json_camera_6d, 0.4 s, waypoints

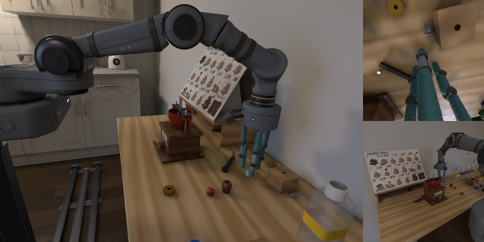R 213 139 627, -3 93 35, 76 26 -60, 35. Base. Camera 381, 4 -93 -36
{"arm": {"position": [0.213, 0.139, 0.627], "rotation": [0.654, -0.247, 0.715, 0.756, 0.256, -0.603], "gripper": 0.035}, "base": [0.000, 0.000, 0.000]}

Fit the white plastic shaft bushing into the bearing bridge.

{"arm": {"position": [0.213, 0.150, 0.632], "rotation": [0.654, -0.252, 0.713, 0.756, 0.263, -0.600], "gripper": 0.035}, "base": [0.000, 0.001, 0.000]}
